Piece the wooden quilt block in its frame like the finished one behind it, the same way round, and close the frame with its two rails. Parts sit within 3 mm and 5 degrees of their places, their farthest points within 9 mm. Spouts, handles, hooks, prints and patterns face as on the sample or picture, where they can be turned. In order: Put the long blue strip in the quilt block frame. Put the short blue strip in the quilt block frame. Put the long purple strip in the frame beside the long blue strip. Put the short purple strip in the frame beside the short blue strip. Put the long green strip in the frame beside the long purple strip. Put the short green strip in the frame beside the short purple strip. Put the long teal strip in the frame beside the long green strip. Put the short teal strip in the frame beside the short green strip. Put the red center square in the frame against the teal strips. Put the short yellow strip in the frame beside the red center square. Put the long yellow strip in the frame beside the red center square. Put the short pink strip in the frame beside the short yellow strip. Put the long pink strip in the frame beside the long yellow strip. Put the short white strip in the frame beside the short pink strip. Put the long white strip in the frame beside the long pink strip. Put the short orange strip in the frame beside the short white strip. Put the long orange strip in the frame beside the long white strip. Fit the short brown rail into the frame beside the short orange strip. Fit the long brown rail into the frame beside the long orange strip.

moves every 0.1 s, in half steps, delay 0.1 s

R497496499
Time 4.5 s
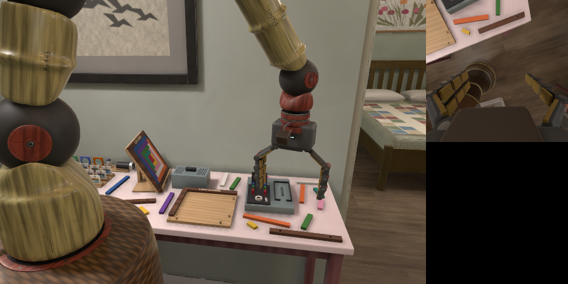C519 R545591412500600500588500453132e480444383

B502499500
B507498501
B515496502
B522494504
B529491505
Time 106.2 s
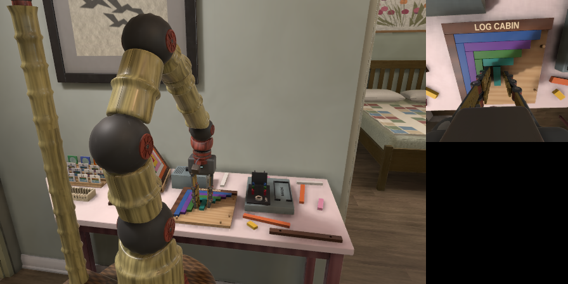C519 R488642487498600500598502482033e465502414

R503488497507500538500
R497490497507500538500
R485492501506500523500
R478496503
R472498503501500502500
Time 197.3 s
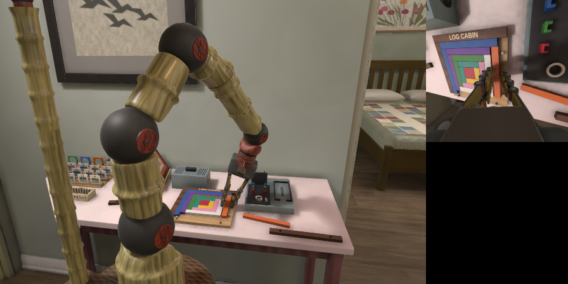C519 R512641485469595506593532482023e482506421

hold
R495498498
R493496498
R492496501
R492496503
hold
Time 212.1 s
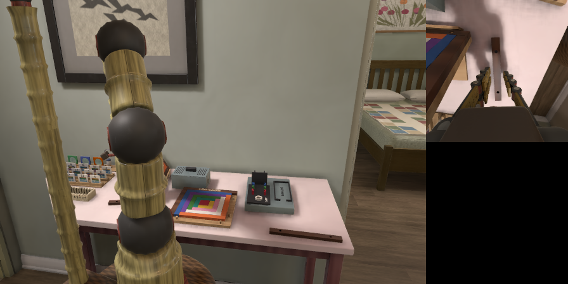C519 R420642500500600500506500400032e447504426

hold
R499498498
R499498498500500500481
hold
hold
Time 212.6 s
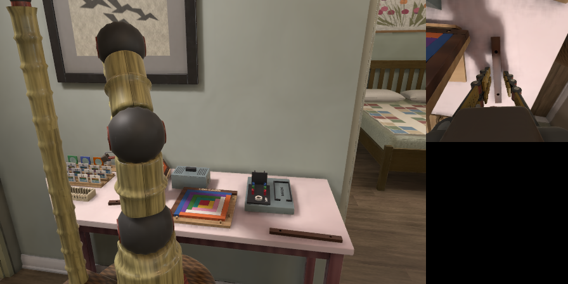C519 R420644500500600500506500400032e447505427

R501496497
hold
hold
hold
hold
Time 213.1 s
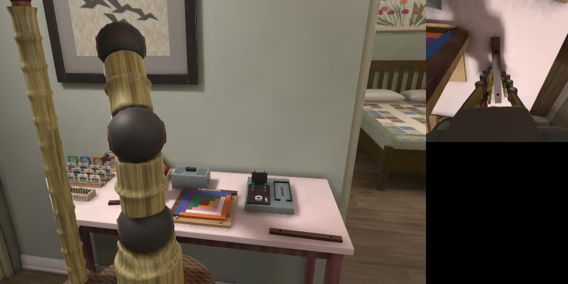C519 R420644500500600500506500400019e447505427

R501494497500500500493
R501484497500498500504
R504470499500496500500
R513454495500484500500
R529442492500474500500
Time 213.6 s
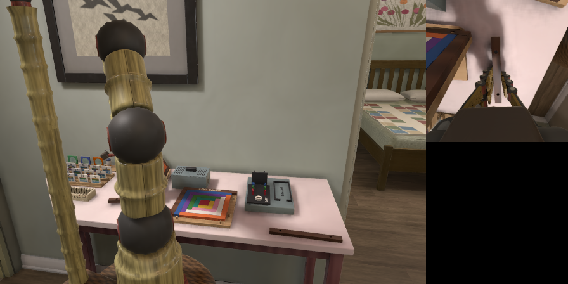C519 R420640500500600500509500400019e447504425

R556442490500468500500
R580454486500464500500
R596472484500464500500
R600484483499464498500
R602494482499464498500
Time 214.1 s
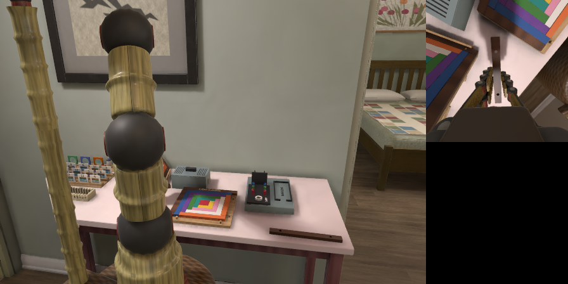C519 R438629497499600500538501408019e455499414

R602498482499464498500
R602498482501464497500
R602498482501464496500
R602498482499464496500
R602498482499464498500
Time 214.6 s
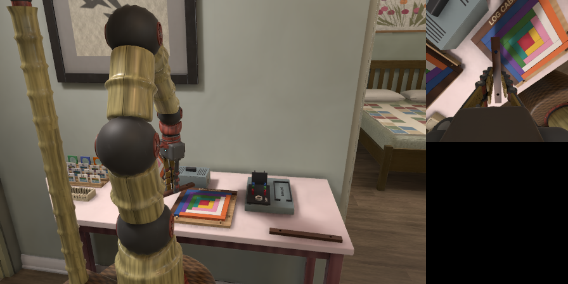C519 R464629493499600500566501425019e460498408

R604498482499464498500
R604498482501464497500
R602500482501464496500
R602500482499464496500
R602504482499464498500
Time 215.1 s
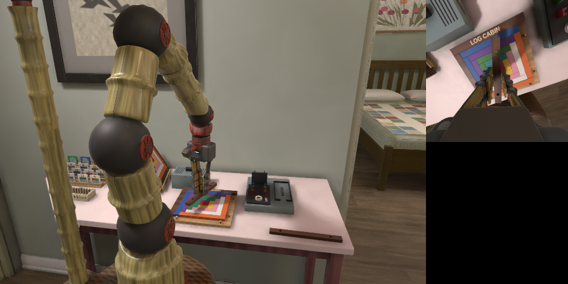C519 R490629489499600500586501450019e463498408

R600508483499464498500
R585518484499466498500
R566524488501468497500
R540526493501476497500
R520520495501486496500
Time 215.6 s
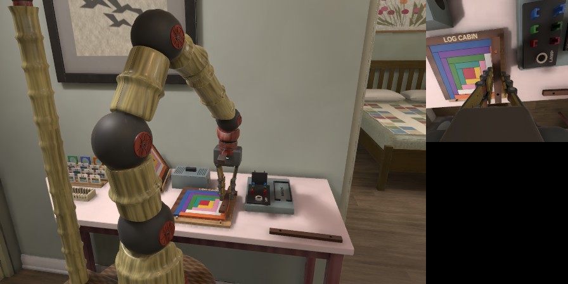C519 R512634485499600500597501478019e470500413

R506512498
hold
hold
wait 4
R504500494
R509504490501500502500
